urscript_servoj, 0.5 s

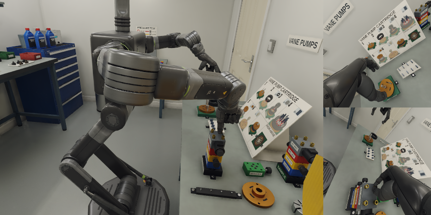R joints 108 67 -116 111 112 -44 -32, 421 -231 170, 0 0 -100, 42 91 0, 0, tips 17 38 123, 17 55 126, 7 45 62, -10 43 56, -22 41 51. L joints 94 58 -83 132 62 -85 73, 413 190 247, 0 0 -100, -100 2 0, 72, tips 15 -3 125, 23 -90 126, 6 -91 126, -10 -40 66, -22 -39 59. Torso joints 317. Base. Camera 245 -865 530, -7 91 -41, 99 9 4
servoj([1.8828, 1.1647, -2.0285, 1.9364, 1.9465, -0.7754, -0.5672]) # right
rq_move(255) # right
set_thumb([0.017, 0.038, 0.123]) # right
set_index([0.017, 0.055, 0.126]) # right
set_middle([0.007, 0.045, 0.062]) # right
set_ring([-0.010, 0.043, 0.056]) # right
set_little([-0.022, 0.041, 0.051]) # right
servoj([1.6427, 1.0135, -1.4505, 2.3017, 1.0756, -1.4783, 1.2766]) # left
rq_move(62) # left
set_thumb([0.015, -0.003, 0.125]) # left
set_index([0.023, -0.090, 0.126]) # left
set_middle([0.006, -0.091, 0.126]) # left
set_ring([-0.010, -0.040, 0.066]) # left
set_little([-0.022, -0.039, 0.059]) # left
set_torso([0.317])
set_base([0.000, 0.000, 0.0000])

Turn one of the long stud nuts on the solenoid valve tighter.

servoj([1.9853, 1.1803, -2.1413, 2.0147, 1.7511, -0.6859, -0.2238]) # right
set_thumb([0.019, 0.063, 0.113]) # right
set_index([0.022, 0.025, 0.110]) # right
set_little([-0.021, 0.041, 0.051]) # right
servoj([1.6481, 1.0095, -1.4475, 2.3015, 1.0810, -1.4841, 1.2778]) # left
set_thumb([0.015, -0.002, 0.125]) # left
set_index([0.023, -0.091, 0.126]) # left
set_little([-0.021, -0.039, 0.059]) # left
set_torso([0.315])
set_base([0.000, 0.000, 0.0008])
